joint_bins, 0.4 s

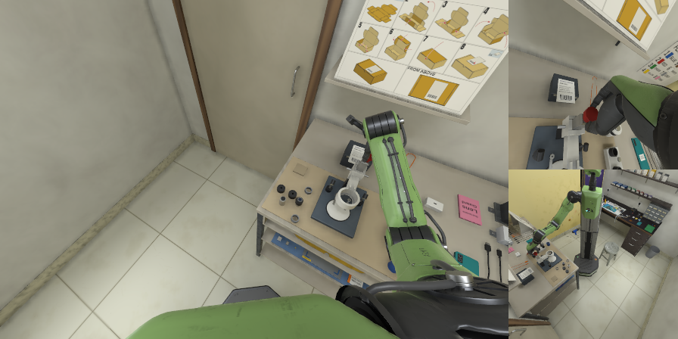R joints 21 34 94 -98 56, 524 -453 250, -1 -1 -100, 43 -90 1, 16, tips 12 25 125, 17 68 126, 7 44 70, -10 41 62. Torso joints 897. Base. Camera 122 -8 801, 57 -6 -82, -11 -99 0

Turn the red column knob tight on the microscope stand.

128 128 128 128 128 60 126 114 130 127 141 130 128 128 128 128 128 128 128 128 128 128
